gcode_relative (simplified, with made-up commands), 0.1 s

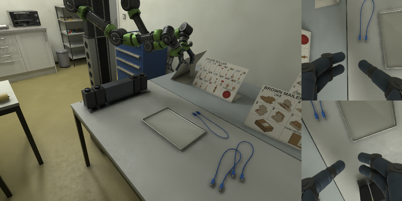R 708 140 1061, 0 0 -100, -24 -97 0, 21, tips 0 -20 146, 12 19 146, -12 19 147. L 704 295 1072, 49 11 -87, -11 -98 -18, 22, tips 0 20 146, 12 -19 146, -12 -19 146. Base. Camera 1460 -705 1479, -65 56 -51, 64 77 3

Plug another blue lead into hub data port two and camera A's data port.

T1 G91 G1 X-0.7 Y0.2 Z0.5 A0.0 B0.0 C0.0 S21.8
T2 G91 G1 X-0.8 Y0.2 Z0.5 A0.0 B0.0 C0.0 S21.6
M100 (base) 3.1 -1.6 0.2
